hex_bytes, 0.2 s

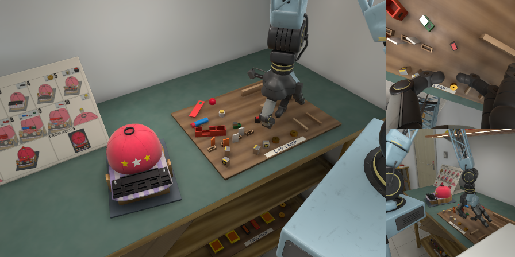R 220 604 746, 0 100 0, 64 0 77, 24, tips 0 -25 158, 30 125 157, 0 22 160, -30 123 158. Camera 656, -4 64 77, 100 6 0

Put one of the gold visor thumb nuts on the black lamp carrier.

7A180E77E8007FF72BD70800800800800800800800800800800800800
